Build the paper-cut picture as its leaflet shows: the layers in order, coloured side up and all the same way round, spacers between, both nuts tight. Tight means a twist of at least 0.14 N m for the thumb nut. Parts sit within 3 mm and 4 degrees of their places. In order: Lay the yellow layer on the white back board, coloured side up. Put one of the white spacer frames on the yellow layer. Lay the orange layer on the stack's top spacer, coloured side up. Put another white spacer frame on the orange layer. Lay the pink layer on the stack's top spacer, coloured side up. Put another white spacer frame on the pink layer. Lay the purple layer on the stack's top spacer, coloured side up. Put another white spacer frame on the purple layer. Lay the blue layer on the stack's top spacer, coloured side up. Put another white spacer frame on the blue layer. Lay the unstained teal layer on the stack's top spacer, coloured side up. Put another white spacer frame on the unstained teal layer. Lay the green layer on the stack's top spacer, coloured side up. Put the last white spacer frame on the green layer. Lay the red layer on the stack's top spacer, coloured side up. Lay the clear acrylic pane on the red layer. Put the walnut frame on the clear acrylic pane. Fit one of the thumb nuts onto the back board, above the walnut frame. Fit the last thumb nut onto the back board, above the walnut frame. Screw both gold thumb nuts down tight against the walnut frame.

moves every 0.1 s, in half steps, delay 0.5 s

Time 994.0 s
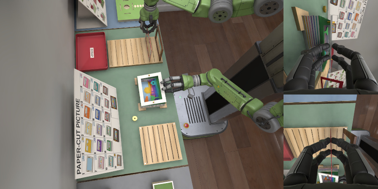C570 R520700420500600500599500513000t519495645i518506646m482506646r482495646e595647405 L541715341403520488480402498006t518511646i518489646m482489647r482511646e639670290

R502488500 L504500499
R504478497 L508500498
R504466489 L510500500
R506454468 L513500502
R510448447 L516500501t500503500i500497500m500497500r500503500
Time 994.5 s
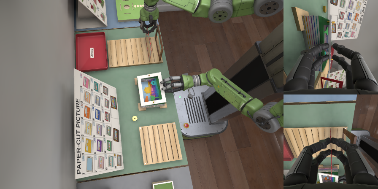C570 R520700420500600500599500513000t519495645i518506646m482506646r482495646e595646405 L541715341403520488481402498008t518512646i518488647m482488646r482512646e639670290

R512450428 L520496500t500509500i500491500m500492500r500508500
R512452418 L520492500t500514500i500486500m500486500r500513500
R513458412498500498500 L516492499t500517500i500483500m500483500r500517500
R514466407 L511492494t500517500i500482500m500482500r500518500
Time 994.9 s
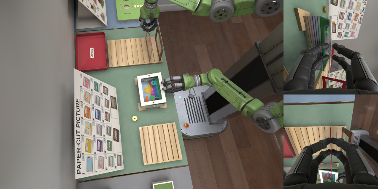C570 R520694417499600500599500513000t519495645i518506646m482506646r482495646e596644405 L543716341403520488481402498008t518512646i518488647m482488646r482513646e639669289

R514474399 L514486487498500502500t500517500i500482500m500481500r500519500
R516478397 L516480480t500517500i500481500m500481500r500519500
R515480403 L518476478499498504500t500518500i500481500m500481500r500519500
R514484416 L516474478500498508500t500518500i500481500m500482500r500519500
